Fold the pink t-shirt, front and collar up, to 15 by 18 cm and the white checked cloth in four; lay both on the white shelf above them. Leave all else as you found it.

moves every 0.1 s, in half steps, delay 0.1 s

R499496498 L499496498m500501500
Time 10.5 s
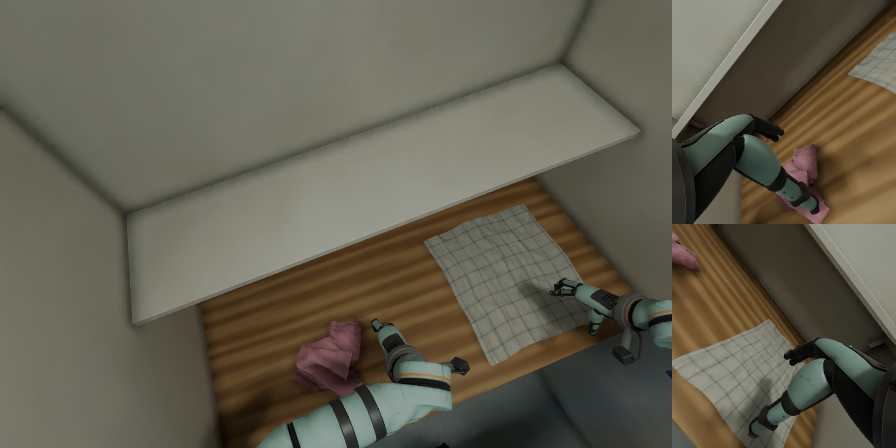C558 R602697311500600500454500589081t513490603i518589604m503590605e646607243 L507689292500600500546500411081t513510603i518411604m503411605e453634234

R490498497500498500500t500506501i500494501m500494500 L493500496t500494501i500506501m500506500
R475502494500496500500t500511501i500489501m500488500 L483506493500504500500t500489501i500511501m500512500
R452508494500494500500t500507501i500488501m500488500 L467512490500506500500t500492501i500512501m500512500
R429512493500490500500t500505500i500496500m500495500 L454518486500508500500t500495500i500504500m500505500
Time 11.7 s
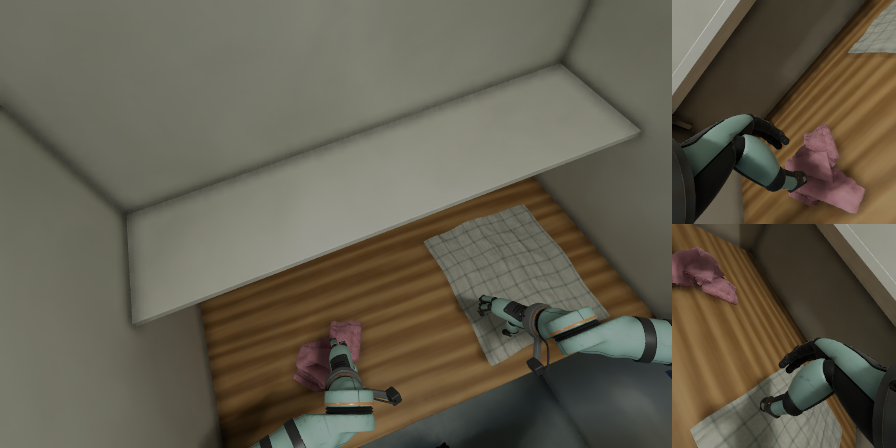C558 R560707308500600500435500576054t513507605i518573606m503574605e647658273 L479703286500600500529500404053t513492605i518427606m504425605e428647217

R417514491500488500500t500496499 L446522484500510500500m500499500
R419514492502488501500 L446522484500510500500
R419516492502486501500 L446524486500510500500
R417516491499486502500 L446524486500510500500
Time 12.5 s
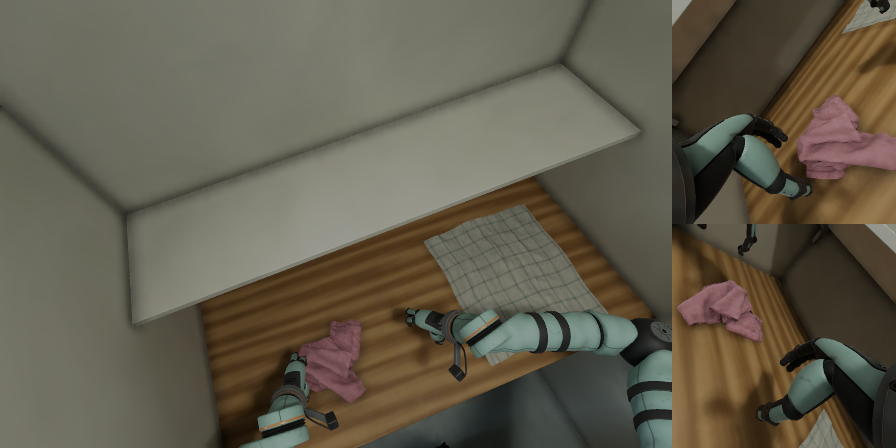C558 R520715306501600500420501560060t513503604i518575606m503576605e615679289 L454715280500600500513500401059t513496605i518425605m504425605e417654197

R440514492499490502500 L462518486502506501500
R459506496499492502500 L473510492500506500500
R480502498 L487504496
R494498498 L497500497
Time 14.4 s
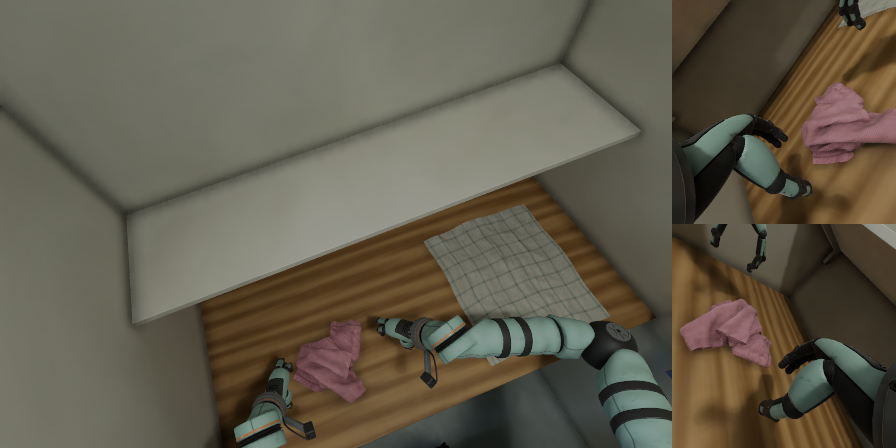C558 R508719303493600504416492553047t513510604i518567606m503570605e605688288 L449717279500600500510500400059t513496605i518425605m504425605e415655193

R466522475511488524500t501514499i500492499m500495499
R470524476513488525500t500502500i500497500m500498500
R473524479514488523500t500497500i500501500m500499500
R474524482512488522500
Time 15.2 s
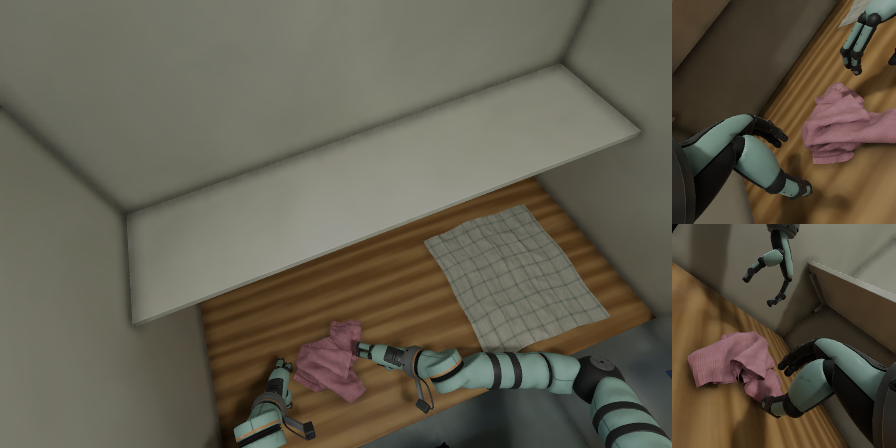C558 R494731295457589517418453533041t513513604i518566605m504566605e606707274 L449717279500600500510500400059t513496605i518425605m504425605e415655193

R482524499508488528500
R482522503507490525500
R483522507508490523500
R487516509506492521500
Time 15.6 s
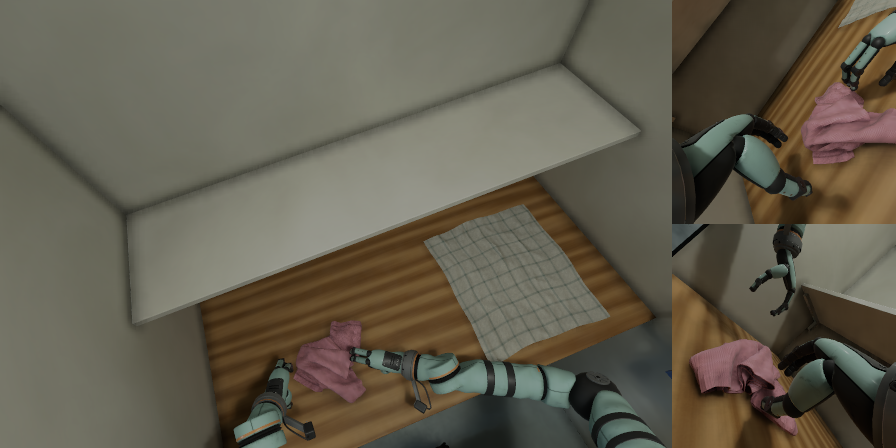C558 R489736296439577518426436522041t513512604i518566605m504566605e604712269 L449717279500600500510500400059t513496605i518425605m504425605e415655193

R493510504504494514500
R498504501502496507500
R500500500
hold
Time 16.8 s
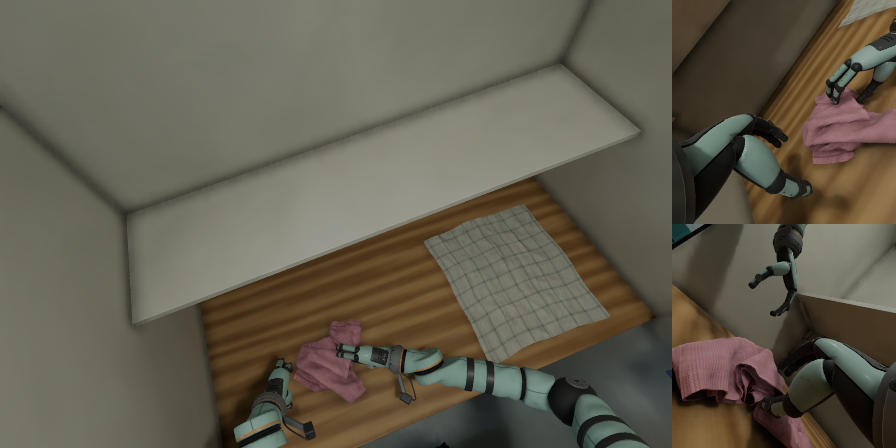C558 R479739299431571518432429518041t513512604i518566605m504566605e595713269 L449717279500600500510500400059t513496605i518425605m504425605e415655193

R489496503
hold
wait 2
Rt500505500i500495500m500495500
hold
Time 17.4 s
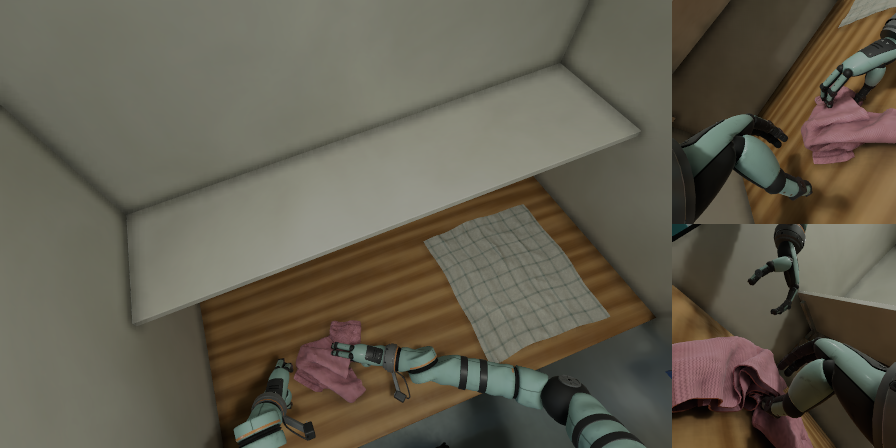C558 R477739300431571518432429518041t513512604i518566605m504566605e593713270 L449717279500600500510500400059t513496605i518425605m504425605e415655193

Rt500505500i500495500m500495500
Rt500504500i500495500m500495500
Rt500504500i500495500m500495500
Ri500495500m500495500
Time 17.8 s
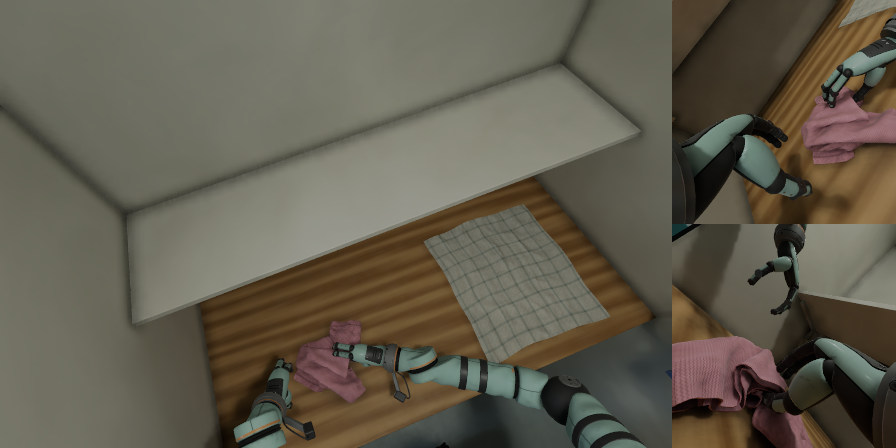C558 R477739300431571518432429518029t513518604i518559605m504559605e593713270 L449717279500600500510500400059t513496605i518425605m504425605e415655193

Rt500504500i500495500m500495500
Rt500504500i500495500m500495500
Rt500504500i500494500m500495500
Rt500504500i500494500m500495500
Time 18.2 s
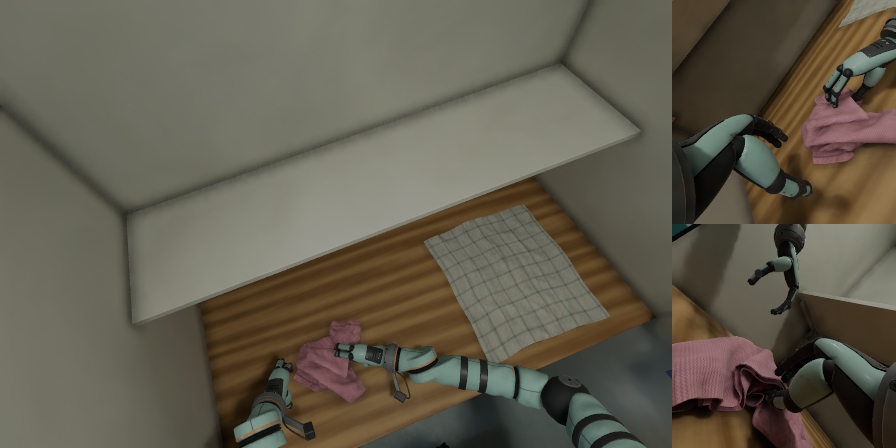C558 R477739300431571518432429518018t513522604i518553606m504553605e593713270 L449717279500600500510500400059t513496605i518425605m504425605e415655193

Rt500504500i500494500m500495500
Rt500504500i500494500m500495500
Rt500505500i500494500m500495500
Rt499505500i500493499m500495500
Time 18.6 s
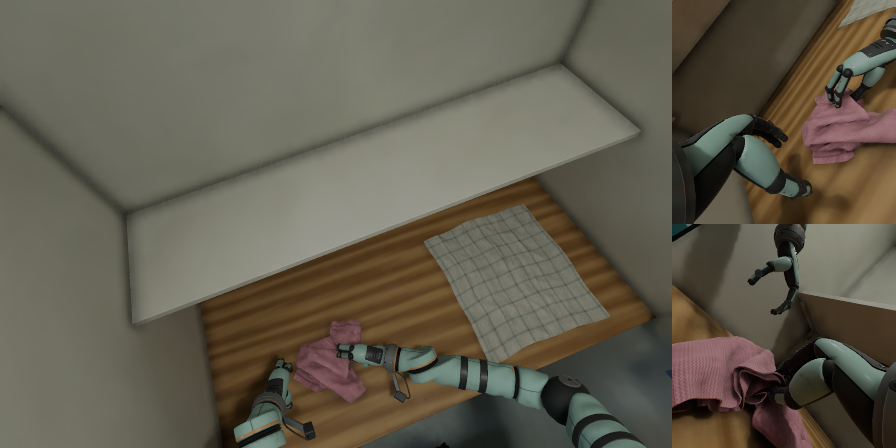C558 R477739300431571518432429518008t513526605i518546606m504547605e593713270 L449717279500600500510500400059t513496605i518425605m504425605e415655193

Rt499505500i500493498m500495500
Rt500505500i500494498m500495500
Rt500507499m500494499
Rt501509497i499495498m500497498
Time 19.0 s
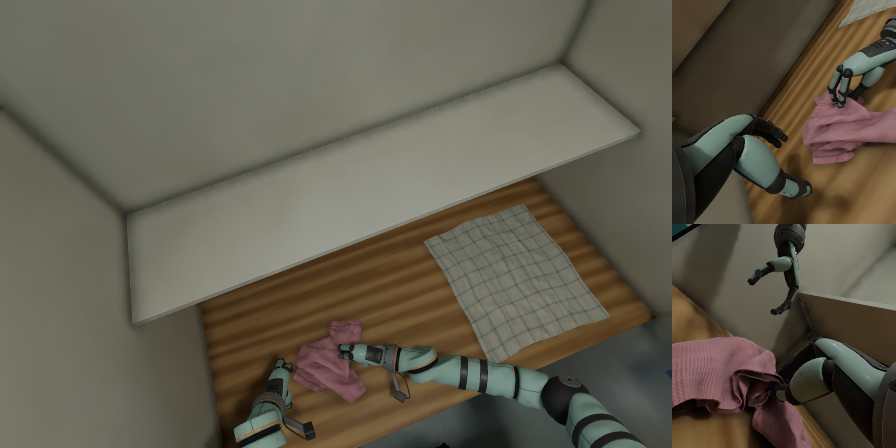C558 R477739300431571518432429518001t512529606i519542606m503541606e593713270 L449717279500600500510500400059t513496605i518425605m504425605e415655193

Rt503523491i497485494m501493496
Rt505535482i496477488m501489493
Rt505537479i496474485m501488492
Ri495476486m500488493
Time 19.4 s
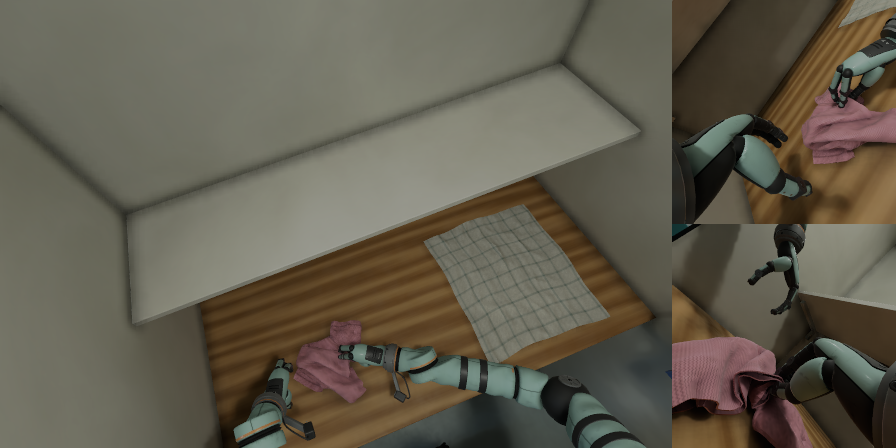C558 R477739300431571518432429518000t512531605i518542605m504540605e593713270 L449717279500600500510500400059t513496605i518425605m504425605e415655193

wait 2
R504486499
R509474498502502501500i496475485
R515462498502506501500
R521452498500508500500
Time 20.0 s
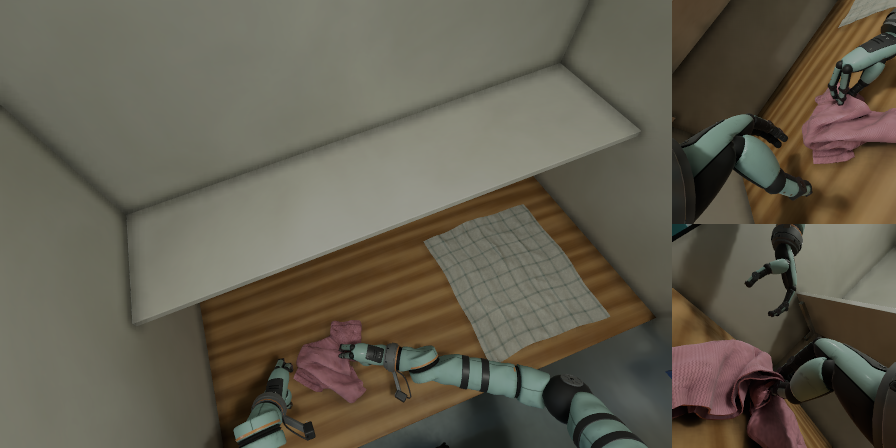C558 R478736300432570519432429518000t512531605i518542605m504540605e595713270 L448717279500600500510500400059t513496605i518425605m504425605e415655193

R528450498499512498500
R532452497499516498500
R537456496499520498500
R539460495499520498500
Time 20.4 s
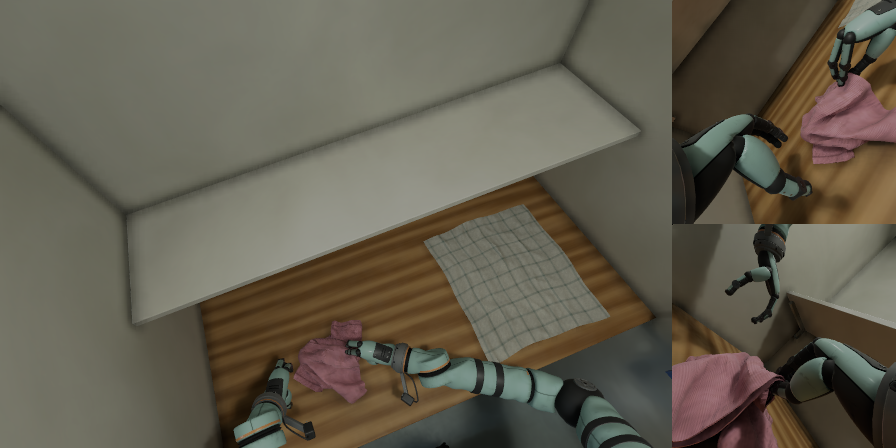C558 R485726300435572526433430526000t512531605i518542605m504540605e601716266 L449717279500600500510500400059t513496605i518425605m504425605e415655193

R541464496499520498500
R543468496499518498500
R535476496499514498500
R524486497499510498500
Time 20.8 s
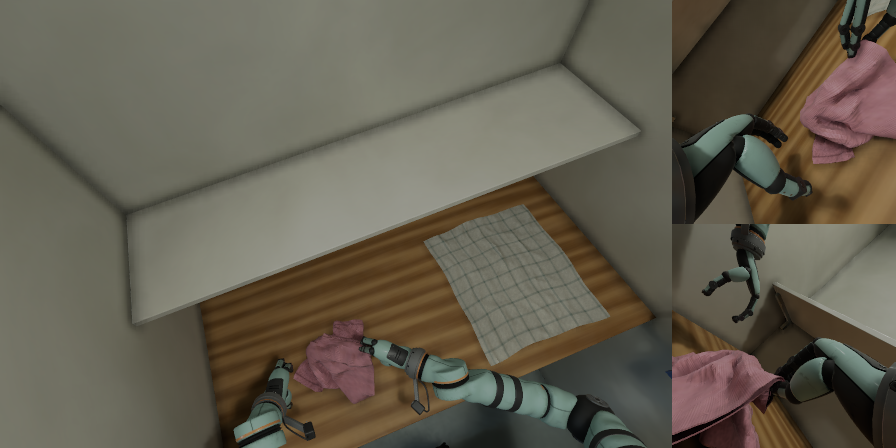C558 R495718299442574534436433537000t512531605i518542605m504539605e605719259 L449717279500600500510500400059t513496605i518425605m504425605e415655193

R511492497
hold
hold
hold
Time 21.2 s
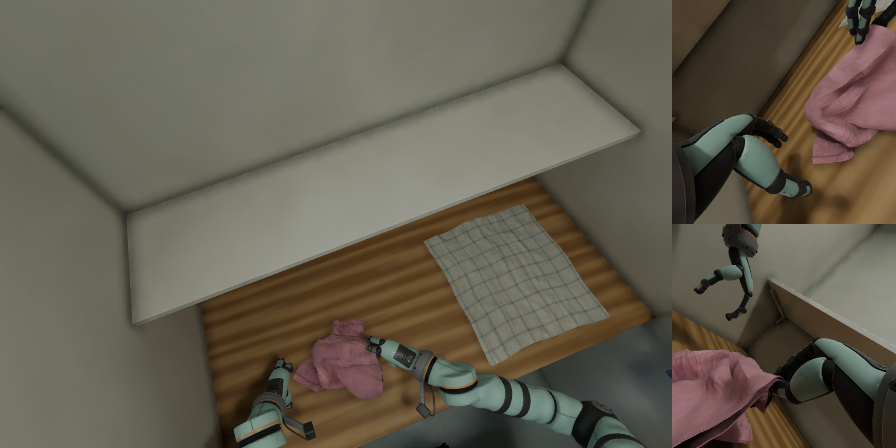C558 R496717299443574535437433539000t512531605i518542605m504539605e605720259 L449717279500600500510500400059t513496605i518425605m504425605e415655193

hold
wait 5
R511500503502502501500
R520504508
R531510516501504502500
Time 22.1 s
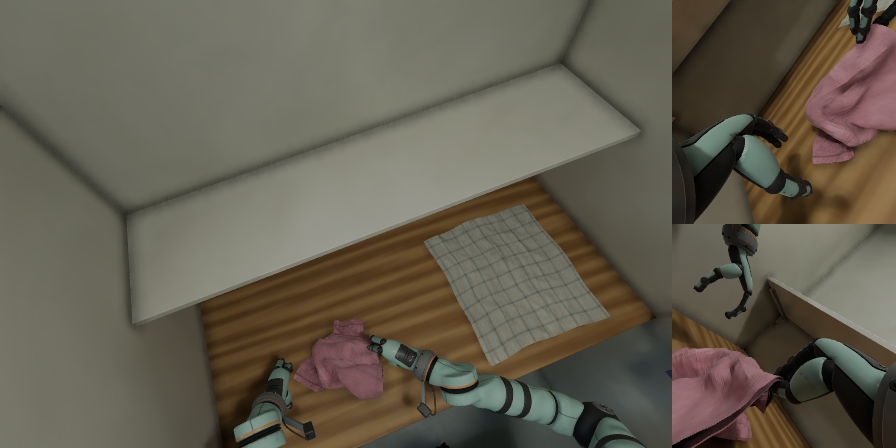C558 R498718300443574536437433539000t512531605i518542605m504539605e607720258 L448717279500600500510500400059t513496605i518425605m504425605e415655193

R540516520503506505500
R542520521503506503500
R542522521501508502500
R542524519501508502500
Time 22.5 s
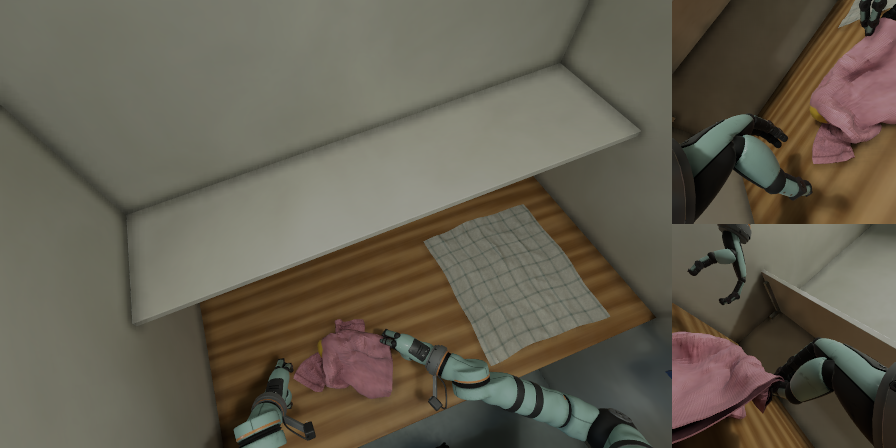C558 R507723305443572540441431541000t512531605i518542605m504539605e614721254 L449717279500600500510500400059t513496605i518425605m504425605e415655193

R540524519503508503500
R537526517503508503500
R535528515503506503500
R535530515503506503500
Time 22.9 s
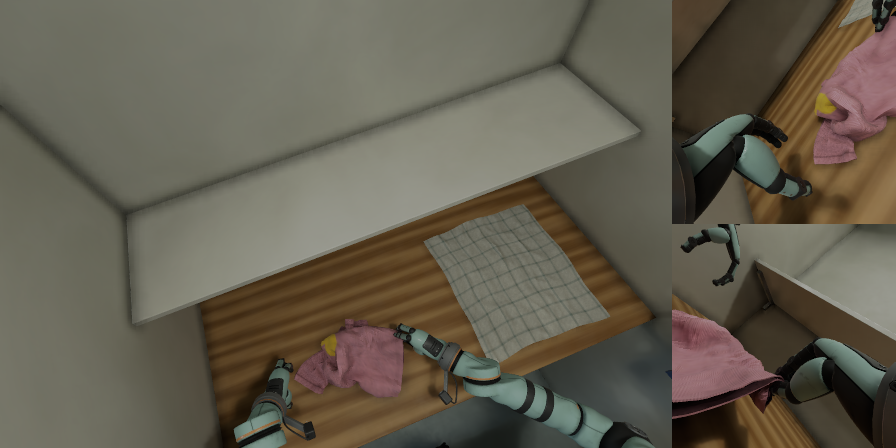C558 R515729310443570544445428542000t512531605i518542605m504539605e618722247 L449717279500600500510500400059t513496605i518425605m504425605e415655193

R535534515503508503500
R534534512503508505500
R530532511503506503500
R521524506502504501500
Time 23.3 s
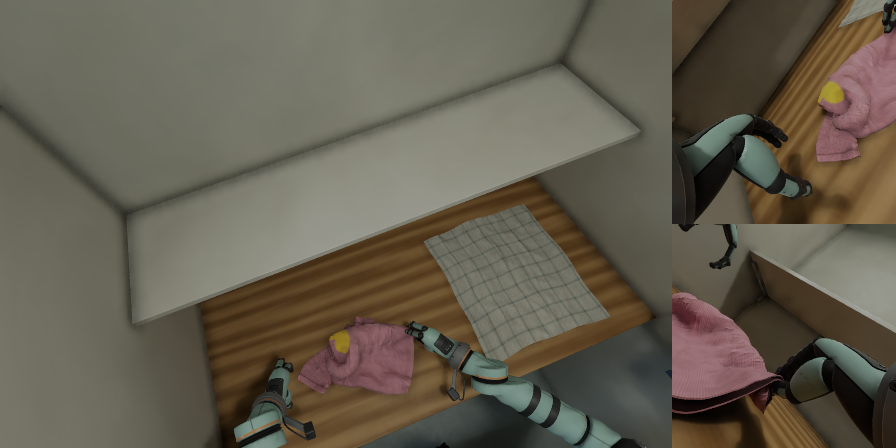C558 R522737313444567548449426543000t512531605i518542605m504539605e619724240 L449717279500600500510500400059t513496605i518425605m504425605e415655193

R513514504500504500500
R508506502
hold
hold
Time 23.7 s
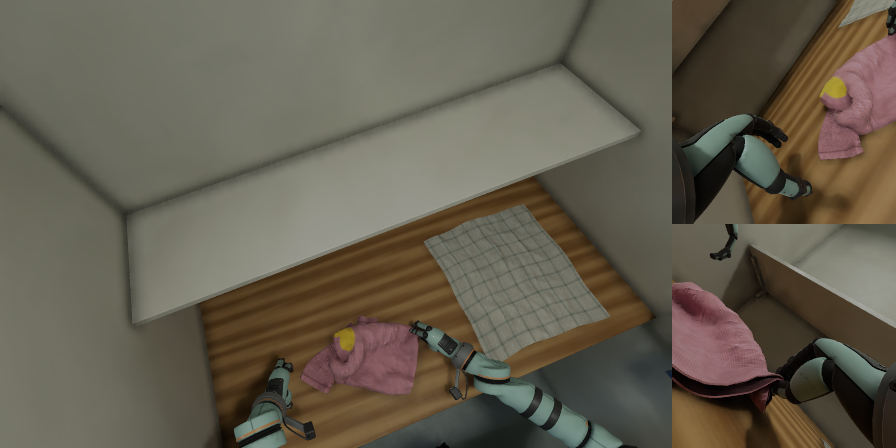C558 R524740314445567549449426544000t512531605i518542605m504539605e619725239 L449717279500600500510500400059t513496605i518425605m504425605e415655193

hold
R502496499501498502500t506534481i496477487m501490494
R505496497501494502500t504522490i498489494m500498497
R507496498501490502500t502502498i499506500m500511500
R507494498501486502500t501492500i500514501m500515501
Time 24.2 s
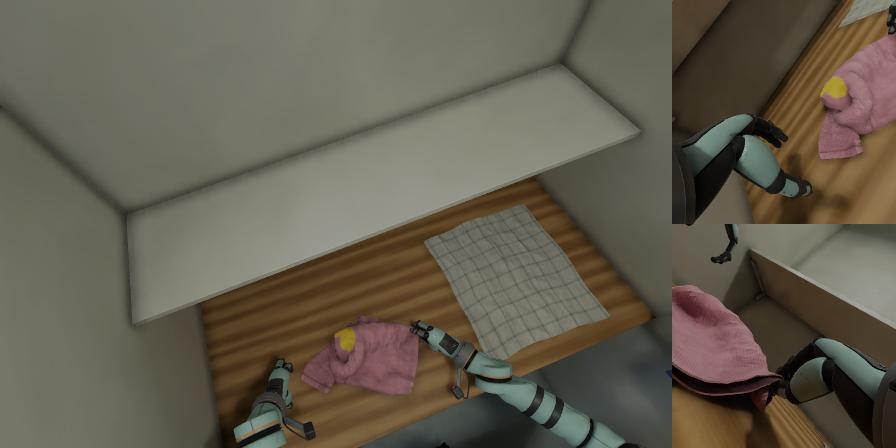C558 R525739314441566546448425540001t512532604i517546606m503546605e622723241 L449717279500600500510500400059t513496605i518425605m504425605e415655193

R509494498501486502500t502489501i502514500m500515501
R509494498501486502500t501490501i501510499m500509500
R507494498501486502500t500496500i500503499m500503500
R507494498501486502500i500499500
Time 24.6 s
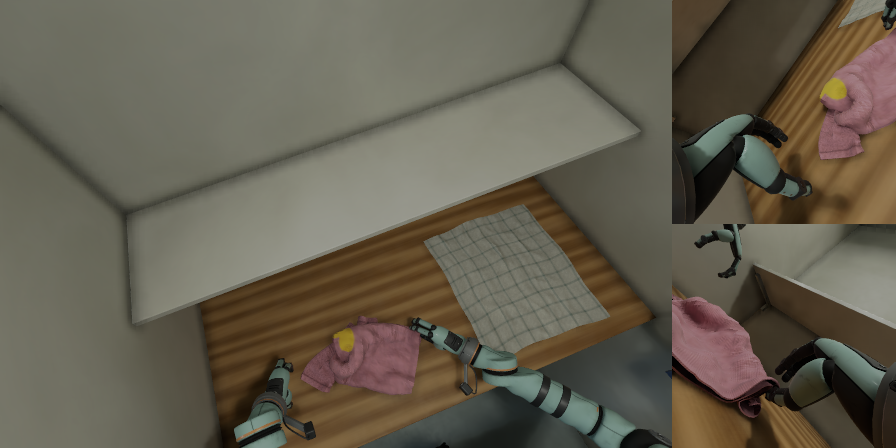C558 R526739314436564541446423535022t513522604i518557605m503557605e627718247 L449717279500600500510500400059t513496605i518425605m504425605e415655193

R507494498502490501500m500499500
R504494499500494500500
hold
hold
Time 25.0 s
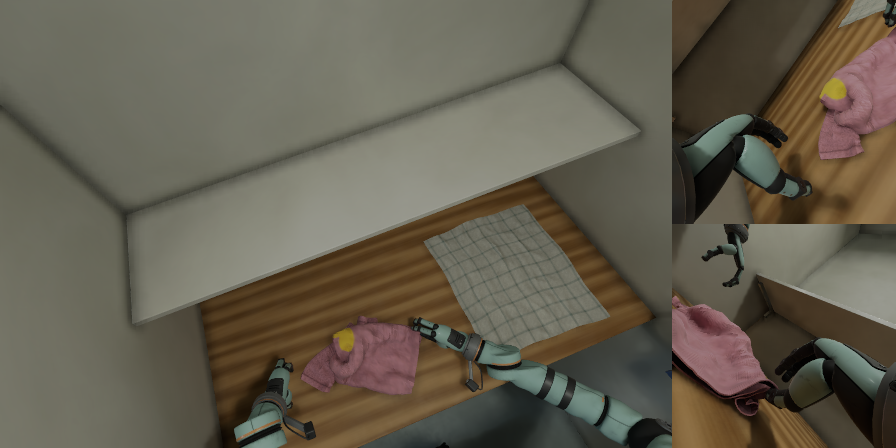C558 R527738313433564538444423532021t513523604i518556606m503556605e629715250 L449717279500600500510500400059t513496605i518425605m504425605e415655193

hold
R502496499502498501500
R502494499501496502500
R502490499503492505500
R502488499503490505500
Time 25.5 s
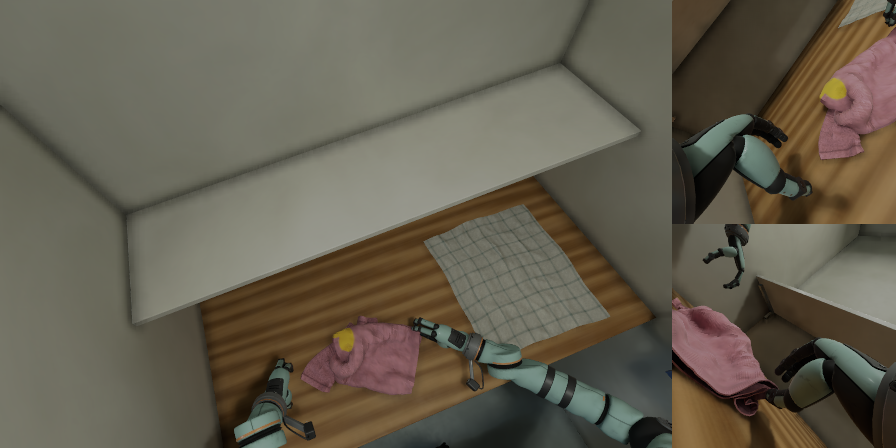C558 R527737313431562536445422529021t513523604i518556606m503556605e630714252 L449717279500600500510500400059t513496605i518425605m504425605e415655193

R501486498503490505500
R501488498503492505500
R502490499501494502500
R502492499501496502500
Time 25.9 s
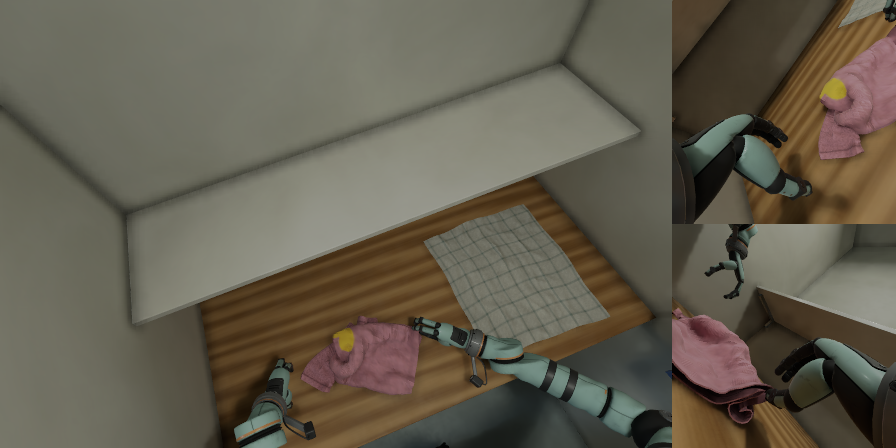C558 R527735313427560533446420524021t513523604i518556606m503556605e631712254 L449717279500600500510500400059t513496605i518425605m504425605e415655193

hold
hold
hold
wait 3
R498492493499504498500t500498500i500503500m500503500 L502502499500502500500i500501500m500502500
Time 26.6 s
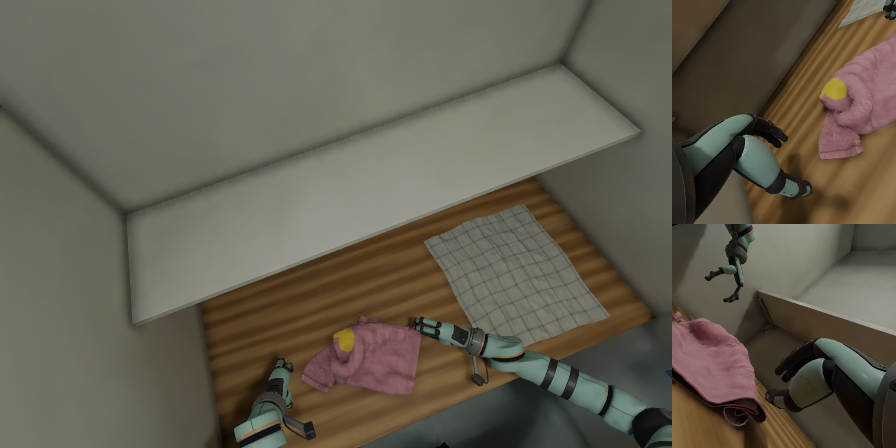C558 R527735313426559532446419523021t513523604i518556606m503556605e631712254 L449717279500600500510500400059t513496605i518425605m504425605e415655193

R494486486494508492500t500494500i500506500m500506500 L506506502500506500500t500495499i500507500m500508500
R491482476491516487500 L508512507500510500500t500491499i500511500m500512500
R490478472488522484500 L510516509500512500500t500490500i500511500m500511500
R488478469486524483500t500499500 L510518507500514500500t500496500i500505500m500505500
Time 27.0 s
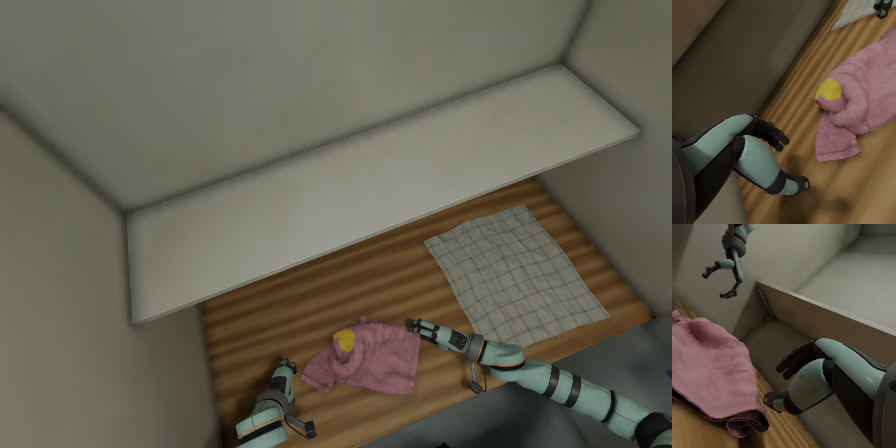C558 R526732309436567536442426535032t513517604i518561606m503561605e631713251 L450720281500600500503500400041t513489604i518435606m504436605e416657195

R488480469487524481500e487514488 L510518507502514501500t500497500i500504500m500503500
R488484471487524481500e477516493 L510518507502514501500t500497500
R486486471487524481500 L510518509500514500500t500496500
R488490471487524481500 L508520509500514500500t500494499i500505499m500502499
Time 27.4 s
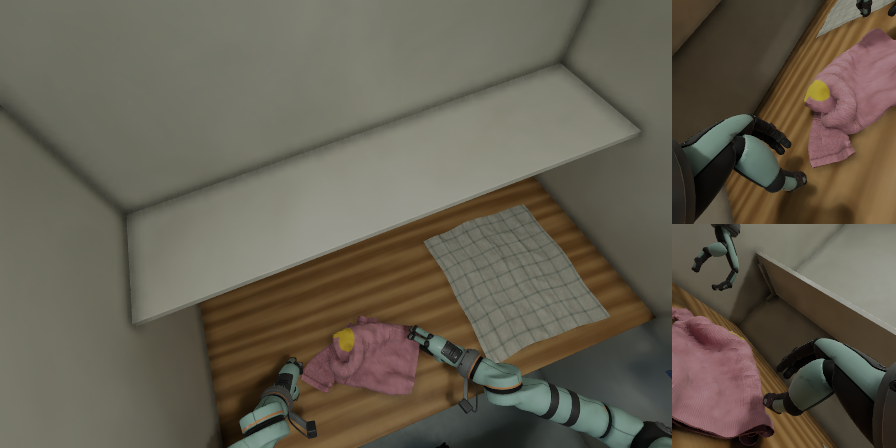C558 R523729303453579539441439553032t513517604i518562606m503562605e626718248 L452725283500600500492500400034t513485605i518438606m504438605e417660197

R488492471487524481500 L506518506500514500500t500499500i500500499m499500500
R487496473484524483500 L505518506501512498500t499500500i500499500m500499500
R487498473484524485500 L505518506500510500500t500501500
R487500475481524488500 L505518506500510500500
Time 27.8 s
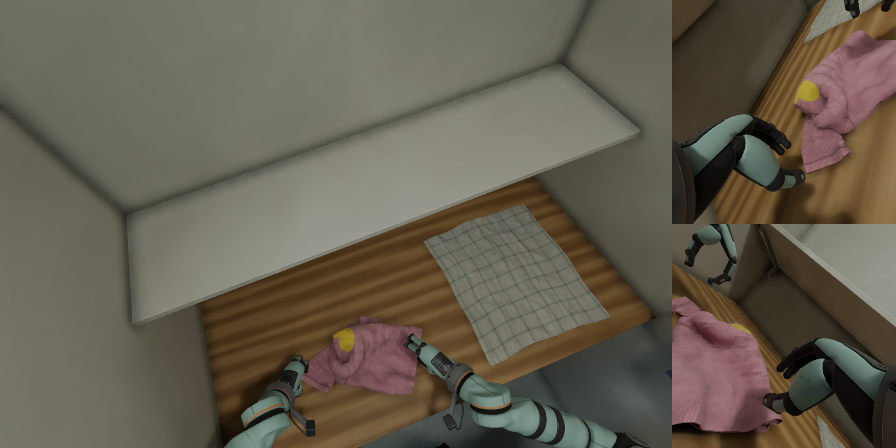C558 R521729297470588536446453570032t513517604i518562606m503562605e613725243 L454730285500600500482500402032t513483604i518439605m503438605e418663199

R487504475480524490500 L505518506500510500500
R489508476480524490500e428520470 L503518503500510500500
R489512476478524489500e435512480 L505516504502508501500
R487514475478522489500e441506488 L505516506502508501500
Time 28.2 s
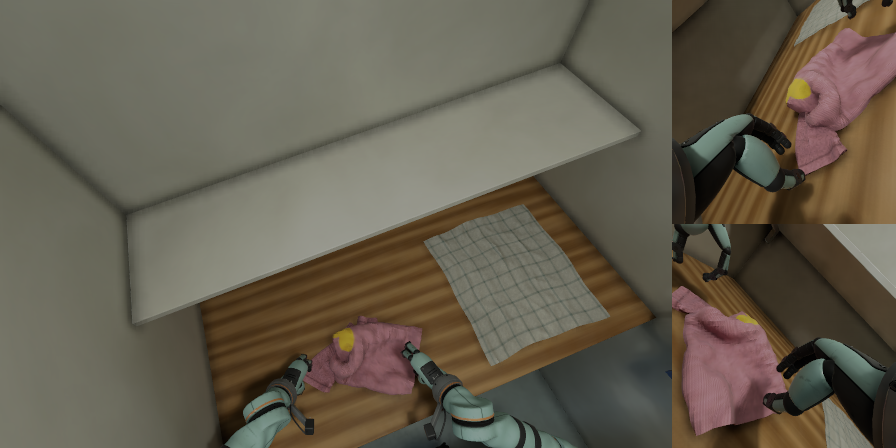C558 R518731291483595525458470585032t513517604i518562606m503562605e598730236 L455734286500600500475500403032t513483604i518439605m504438605e419665201

R488516478480522490500e445502489 L505516506500508500500
R490520478480524490500e447500488 L505516504500510500500
R490524478478524489500e449498489 L503516503500510500500
R490526478480522490500e453498490 L503516503500508500500
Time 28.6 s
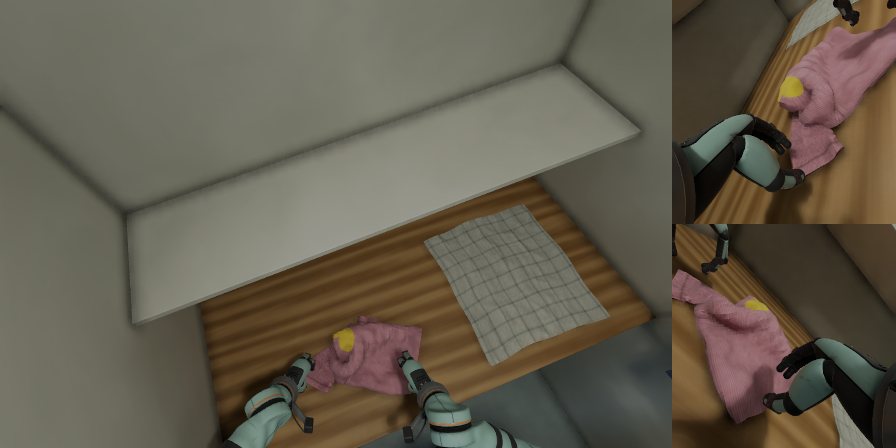C558 R515738285495599509474490596032t513517604i518562606m503562605e586730233 L455739287500600500467500405032t513483604i518439605m504438605e421667203

R489526480482520490500e459496492 L503514503500508500500
R492520485485516493500e470496497 L502510501500506500500
R497510491491510495500e483496501 L502504501500504500500
R502504494
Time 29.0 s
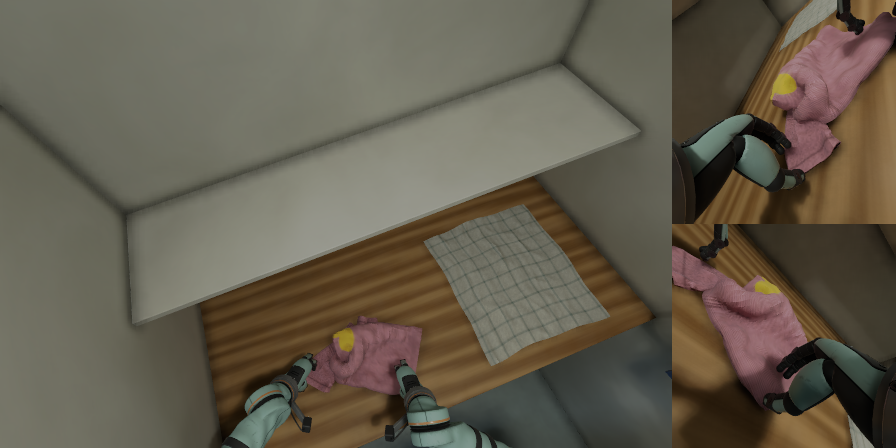C558 R514742282500600501484499599032t513517604i518562606m503562605e580729232 L455742288500600500463500407032t513483604i518439605m504438605e422669204

R502498499500502500500
hold
hold
R501502498 L502502499
R502508499e510500516 L502506499
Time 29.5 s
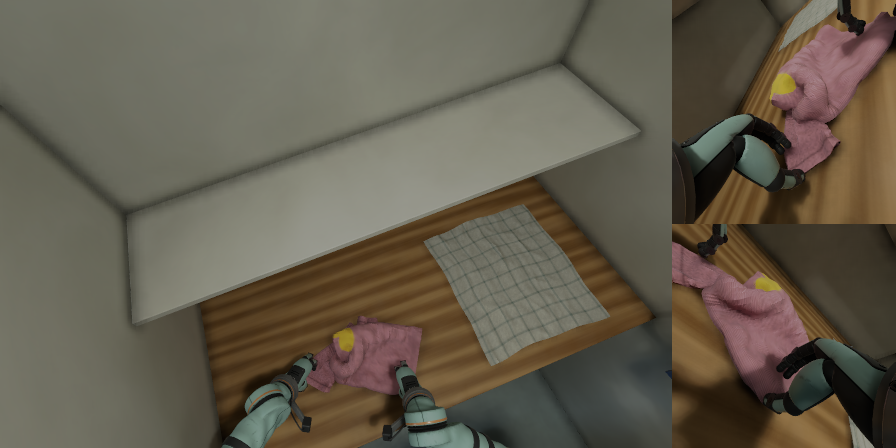C558 R514742282500600500485500599032t513517604i518562606m503562605e580729232 L455742288500600500463500407032t513483604i518439605m504438605e422669204

R502514499e516500522 L502512499
R503516497e516500517 L502516499
R503514497e512498510 L502512499
R502508499498500501500e505498506 L502506499
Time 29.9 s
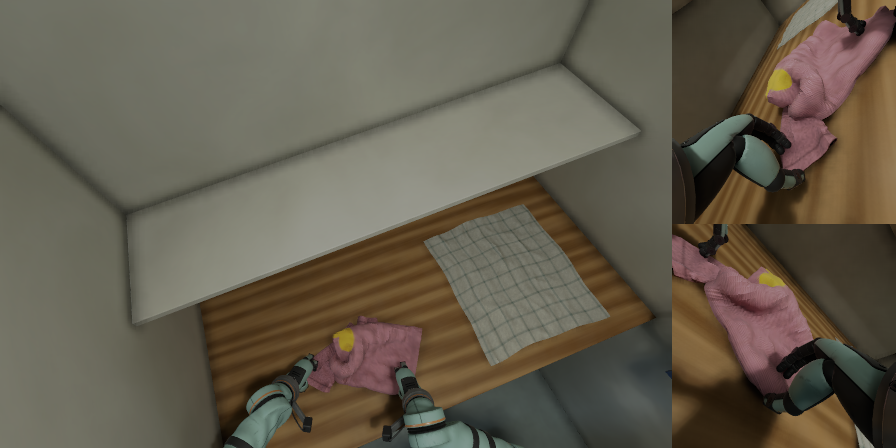C558 R514746282500600501485499599032t513517604i518562606m503562605e583729235 L455746288500600500463500407032t513483604i518439605m504438605e423672204

R502502499 L502502499502500501500
hold
hold
hold
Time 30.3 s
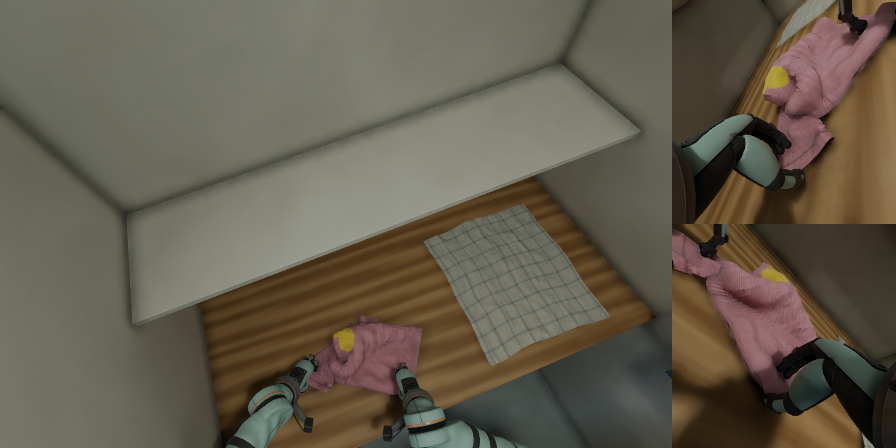C558 R514747282500600500485500599032t513517604i518562606m503562605e583729235 L455746288500600500463501407032t513483604i518439605m504438605e423672204

R502500499
R502502499 L502498499
R502502499 L502500499
R502502499
R502504499 L502498499
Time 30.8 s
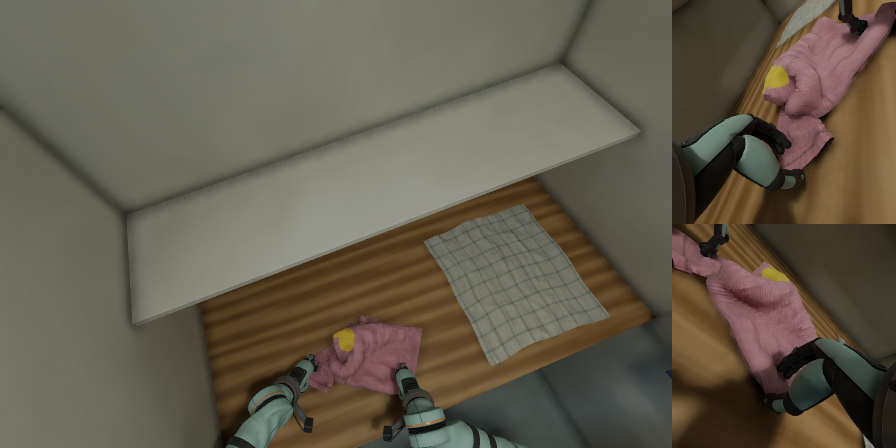C558 R514747282500600500485500599032t513517604i518562605m503562605e584729235 L455747288500600501463501407032t513483604i518439605m504438605e423672204

L502500499
hold
Lm500501500
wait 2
Rt500505500i500495500m500496500 Lt500496500i500505500m500504500
L501500498
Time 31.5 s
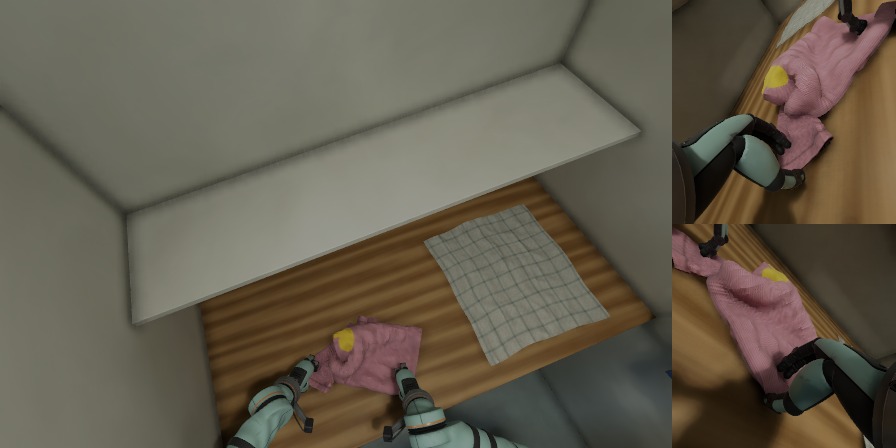C558 R514747282500600500485500599031t513518604i518561605m503561605e584729235 L455747288500600501463501407030t513482604i518439605m504439605e423673204

Ri500494500m500496500 Lt500496500i500505500m500504500
Rt500504501i500494500m500496501 Lt500497500i500505500m500504500
Ri500494500m500496501 Lt500497500i500505500m500504500
Rt500504500i500494500m500496500 Lt500497500i500505500m500504500
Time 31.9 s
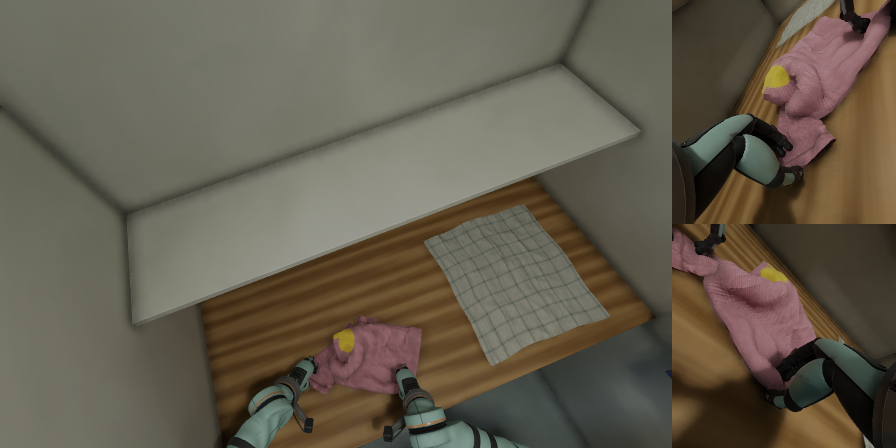C558 R514747282500600500485500599020t513523605i518555606m503556605e584729235 L455747288500600501463501407021t513478604i518445605m504444605e423673204

Rt500506500i500494500m500495500 Lt500497500i500506500m500504500
R501502498t500507499i500494499m500495500 Lt500497500i500506500m500504500
Ri500493499m500495500 Lt499497500i500506499m500504500
R501504498t500506500i500494500m500495500 Lt499496500i500506499m500504500
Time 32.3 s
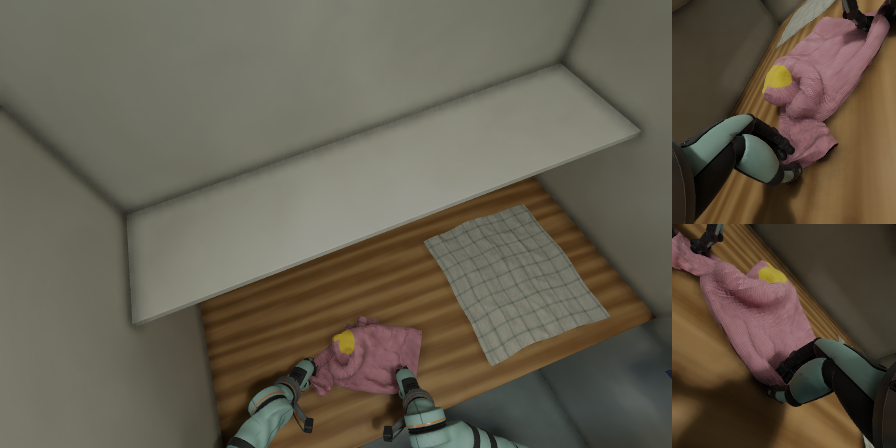C558 R514747282500600500485500599008t513529605i518549605m503550605e584729235 L455747288500600501463501407012t513475604i518451606m504449605e423673204

Rt500505500m500495500 Li500506500m500504500
Rt500506500i500494500 Lt500496500m500504500
Rt500507499i500493499m500495500 Lt500496500i500505499m500504500
R501502498t500508499i500495499m500495500 Lt500496500i500506498m500504500
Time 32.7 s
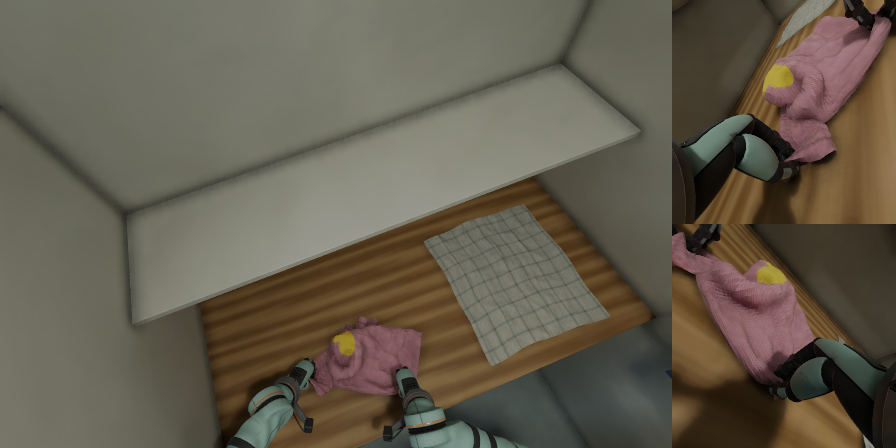C558 R514747282500600500485500599002t512531606i518545606m503546606e584729235 L455747288500600501463501407003t512471604i518457606m504454605e423673204

Rt500505499i499498499m500496500 Lt500495500m500504500
Rt502519493i498488495m501495497 Lt500494500m500505500
Rt504533485i497479490m501490494 Lt500496500m500505500
R502504499t506542476i496474485m501487492 Lt500498499m500505500
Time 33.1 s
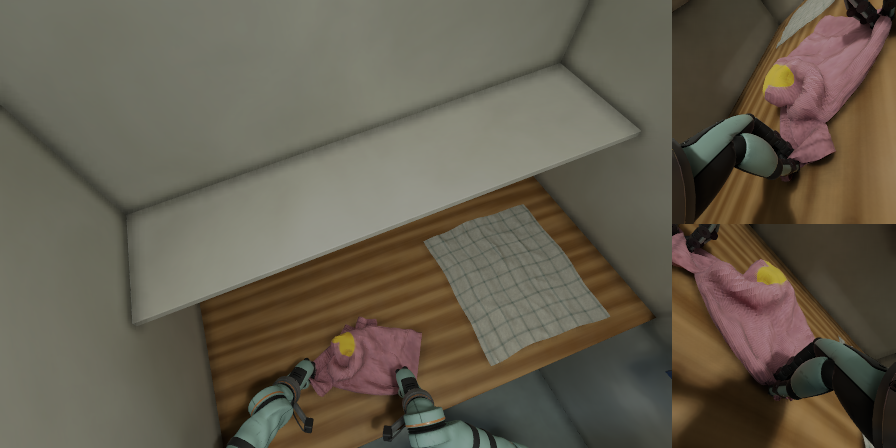C558 R514747282500600500485500599000t512531606i518542606m504545605e584729235 L455747288500600501463501407000t512470606i518458605m504458606e423673204

Lt502483494i498508497m500505497
Lt504470486i498517492m501508494
L502502499t506460478i497523487m501511492
L502502499
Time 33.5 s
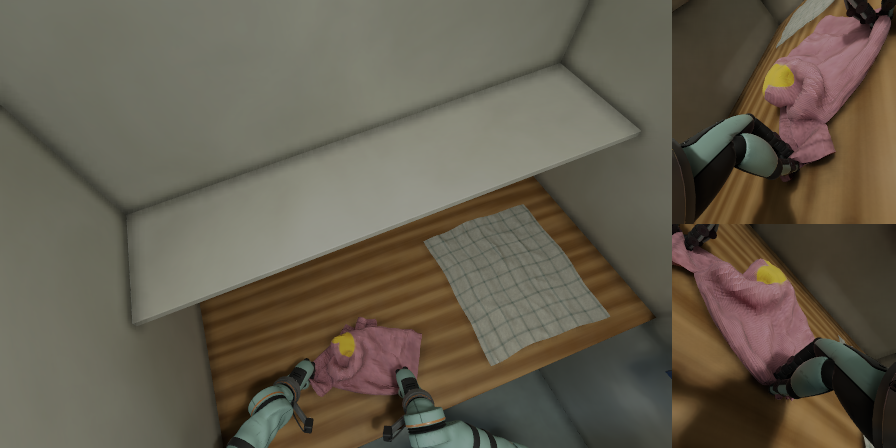C558 R514747282500600500485500599000t512532606i519543606m503544605e584729235 L455747288500600501463501407000t512470605i517459605m505458605e423673204

Lt506462478
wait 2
R501504498
hold
L502504501
hold
L501502498
R502502501
hold
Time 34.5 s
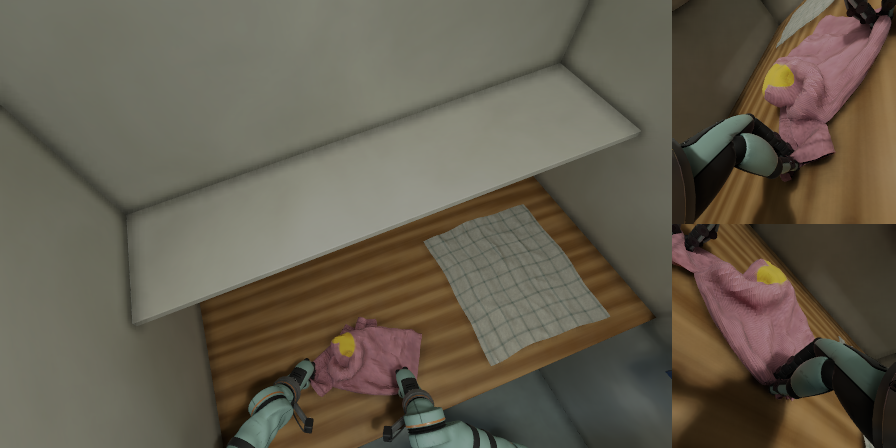C558 R514747282500600500485500599000t512532606i519543606m503544605e584729235 L455747288500600501463501407000t512469605i518458605m504458605e423673204

hold
R502504499 L502502499
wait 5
Re510496522
R500502500e524486559
R500502500500500500500e530476587
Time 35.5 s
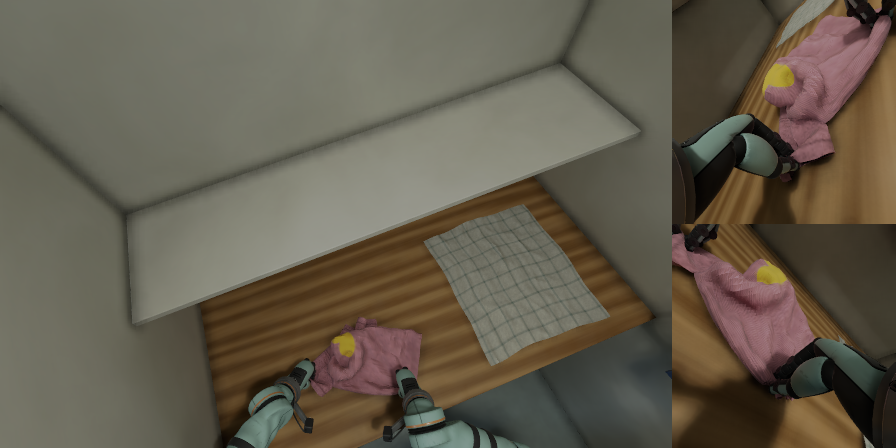C558 R514747282500600500485500599000t512532606i519543606m503544605e586728241 L455747288500600501463501407000t513469605i518458605m504458605e423673204

Re530466595 Lt505462478
Re523456597
Re517446597
Re509436595
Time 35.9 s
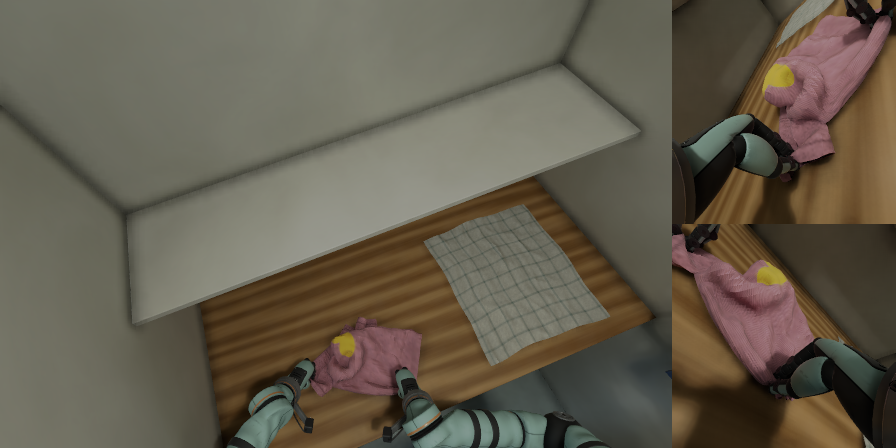C558 R514747282500600501485499599000t512532606i519543606m503544605e591719262 L455747288500600501463501407000t513469605i518458605m504458605e423673204

Re501424594
Re493418586 L502500499
R502494501498498499500e494444555 L502490499500498500500
R504486501498496499500e499474523 L502478499
